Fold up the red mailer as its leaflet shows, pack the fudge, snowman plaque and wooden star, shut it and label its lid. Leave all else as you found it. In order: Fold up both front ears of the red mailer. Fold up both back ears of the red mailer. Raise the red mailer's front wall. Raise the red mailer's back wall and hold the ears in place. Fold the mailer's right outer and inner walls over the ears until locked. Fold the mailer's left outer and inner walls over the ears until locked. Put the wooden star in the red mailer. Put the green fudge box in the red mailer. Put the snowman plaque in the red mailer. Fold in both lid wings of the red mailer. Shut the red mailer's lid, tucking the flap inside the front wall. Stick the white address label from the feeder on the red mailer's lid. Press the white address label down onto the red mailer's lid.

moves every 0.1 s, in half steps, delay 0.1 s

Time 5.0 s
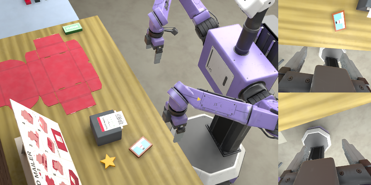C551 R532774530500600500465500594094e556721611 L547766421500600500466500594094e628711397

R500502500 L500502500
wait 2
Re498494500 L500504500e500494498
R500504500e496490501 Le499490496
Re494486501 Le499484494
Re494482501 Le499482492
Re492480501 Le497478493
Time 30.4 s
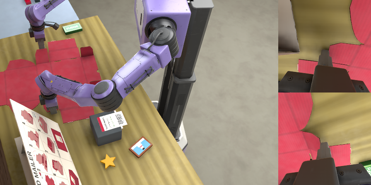C551 R392800559497600496471503596000e453729618 L420814469500600499470501595000e485726428

R528490403481500510500e500508490
R528510403481500510500e500516480
R529534407481502510500e503526473
R526558414483502509500e506534466
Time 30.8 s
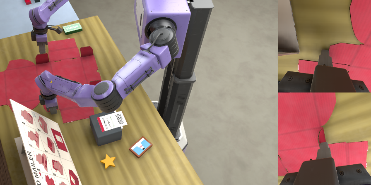C551 R396798545492599488470509595000e453730616 L420814469500600500470500596000e485726427

R522572431487502507500e508536466
R515578450e510538466
R509566472 L499504504500500500500
R504544487 L498498509
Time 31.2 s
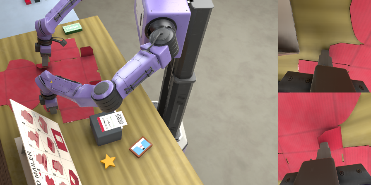C551 R400808533488597481471515594000e454737609 L420814469500600500470500596000e485726427

L496486513
L495468517
L493450526502500502500
L488436535505500503500e497478494
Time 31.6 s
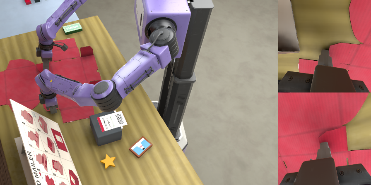C551 R400811532488597481471515594000e454737609 L420813469500600499470501596000e484725428

L485432550505500507500
L480434567508500513500
L475446584509500517500
L472464597512500518500e481496520
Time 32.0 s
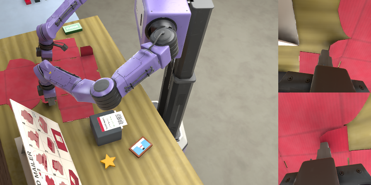C551 R400811532488597481471515594000e454737609 L418802474497600500470499595000e483721427

L468488602510500519500e474510533
L466508600510498521500
L469532595510498519500
L472558589509498517500
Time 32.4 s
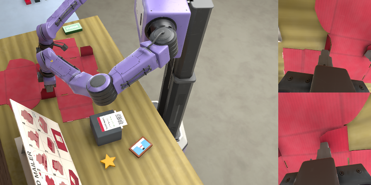C551 R400811532488597480471516594000e454737609 L413798492486599506471490595000e478722433

L477574572507500513500e481544548
L483580552506500509500e488546543
L491568530
L494544513
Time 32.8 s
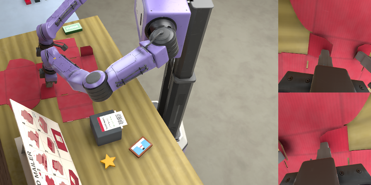C551 R400811532488597480471516594000e454737609 L410808503480597509471485594000e476729440

hold
L498512500
hold
hold
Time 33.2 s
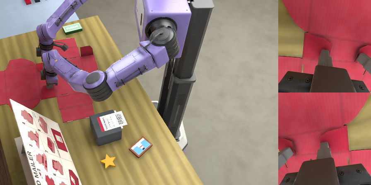C551 R400811532488597480471515594000e454737608 L410811504479597510471484594000e476730441

R503468506 L502478498
R513430514e494470542 L506446497498500500513e502472479
R542418539496498489500e502468575 L525430503494500501500e503464475
R579436562494496479500e516476597 L552438515488500502531
R613470578495496472500e530488606 L573468533482500503500
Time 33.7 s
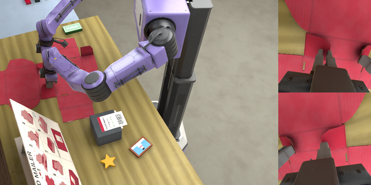C551 R403802534490597479471517594000e454733617 L411804504479597509471485595028e476725438

R629492579499496472500e537492601 L578496544478498504521
R637508570505496475500e537490587 L561516552482498501500
R641514559510496480500e536492573 L538524552486498499520
R646516552515498483500e532492559 L516528554491500498500
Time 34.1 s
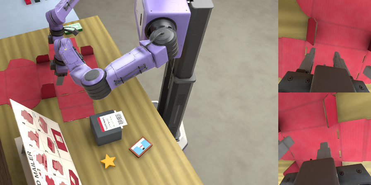C551 R423800546504598478472522593000e460732632 L422802511477597498471494595067e473725442

R650518549518498486500e530494551 L505532556493500497520
R649518547518498486500e529496545 L497534558494500499500
R649518547518498486500e528498540 L496536556496500499500
R646518552518498486500e527496538 L495540540496500499500
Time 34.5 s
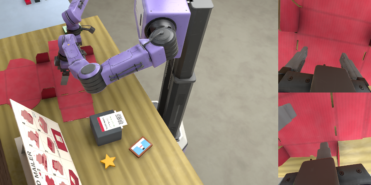C551 R446803553511599487472516595000e465731640 L423807519478597494470499595092e470728452

R635518556518498488500e529498537 L498542523
R586518569513498495500e538490548 L500540508
R533518575506500501500e545486555 L500536502
R497514562503500504500
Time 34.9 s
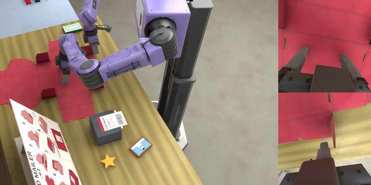C551 R463805561515599494472510596000e469731644 L423812523479597493470501595092e469730456

L500518500
hold
R494504503500500500500
hold
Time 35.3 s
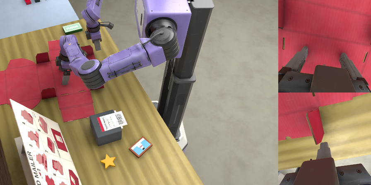C551 R463806568514599495472509596000e473729650 L423813523478597493470500596092e469731456

R496502503
hold
hold
R485498495498500502500
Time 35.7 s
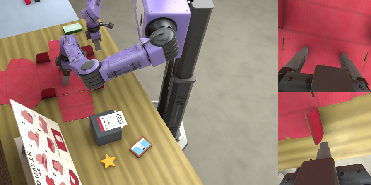C551 R463806568514599495472509596000e473729650 L423813523478597493470500596092e469731456

R474492491
R468480490503500493500
R468470492508500478500
R470464491511500463500
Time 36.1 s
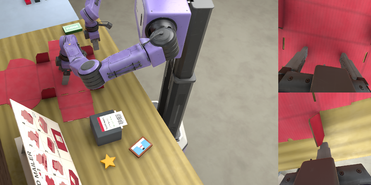C551 R460804567514599495472509596000e471728648 L423813523478597493470500596092e469731456

R466462490514500457500e450488448
R461466489513500453500e448492441
R457468488513500453500e449494434
R452470485512500457500
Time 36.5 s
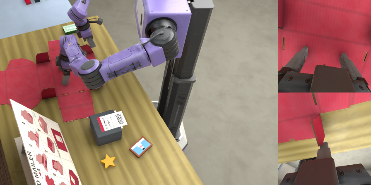C551 R456798566537593502474508596000e463726640 L423813523478597493470500595092e469731457

R446474484511500463500
R435480480506500480500
R423490478502500500500
R412502476495500517500e484500468
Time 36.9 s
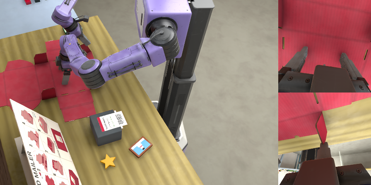C551 R449792564554584507475508597000e456724630 L423813523478597493469500595092e469731457

R410518476493500526500e492508477
R419534479493500528500e497516482
R432540482493500528500e500520488
R445520480489500529500
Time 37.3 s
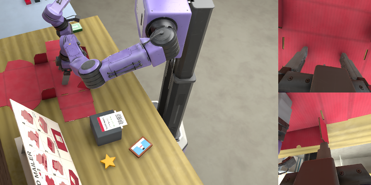C551 R436792559544590504474508596000e455725626 L423813523478597493469500595092e469731457

R451496477486500531500 L500518498
R431488478480502532500
R399492480476502533500e505506505
R373506485473502531500e503518493
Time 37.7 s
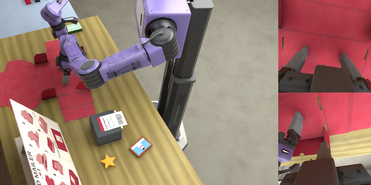C551 R427792556528596496473512596000e455725628 L423813523478597493469500595092e469731457

R363516487473502531500e499522482
R361526486481502530500e493520465
R362532483491502530500e485518444
R364540479500502531500e480516424
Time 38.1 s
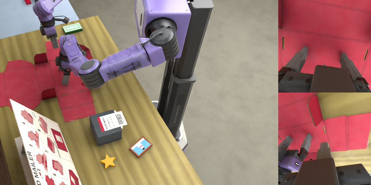C551 R407794554513598484472519594000e455728623 L423813523478597493469500595092e469731457

R367544476506502531500e479514410
R367548476506502531500e481510400
R376544477508502529500e488506392
R407534483506502523500
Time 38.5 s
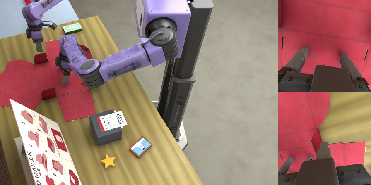C551 R386800550497599486470513594000e451730608 L423813523478597493469500595092e469731457

hold
hold
hold
R496506501
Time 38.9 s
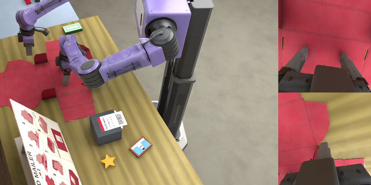C551 R378802549489599488470508595000e451730601 L423813523478597493469500595092e469731457

hold
R499512486500498498500
R506524458501492496500
R517526450500490492500
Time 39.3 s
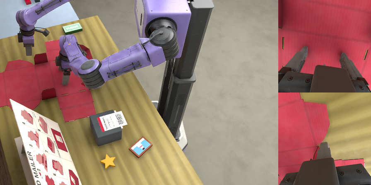C551 R378803547490599488469508595000e451731599 L423813523478597493469500595092e469731457

R526518463502492491500
R528500489502496498500
R525482505496500511500
R524470510491500526500e507502615
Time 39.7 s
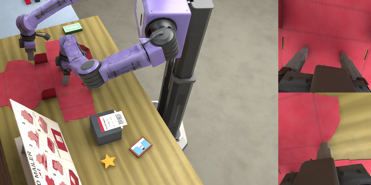C551 R382804543491599488466508594000e451731599 L423813523479597493469500595092e469731457

R527466511487500537500
R530466511483500542500
R535466512484500544500
R539468511482500544500
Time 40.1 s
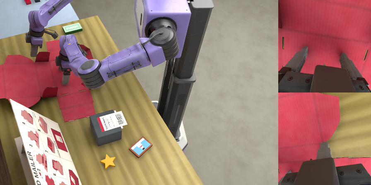C551 R385798545470594481465507593000e454731618 L423813524479598494470500596092e469731457

R541470513484498544500e541504596
R550474515486498533500e542506584
R561480519493498516500
R572490523499498496500
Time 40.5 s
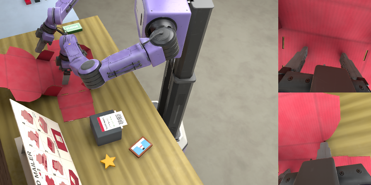C551 R393793547451583474463507593000e460731632 L423813524479598494470500596092e469731457

R578502526506498480500
R576516526509500472500 L501496494497498507482
R570528525511500470500e507494517 L510456490495496515500
R555530520509500474500 L525418479492494524470
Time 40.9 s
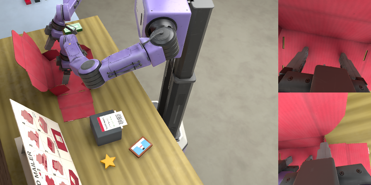C551 R404793551460589477463508593000e462729637 L424812523477597492470500595074e469730456

R537528513 L541388470491494530500e500438447
L562398454489494530494e510440435
L578420438489496529500e521454429
L589444424489498527495
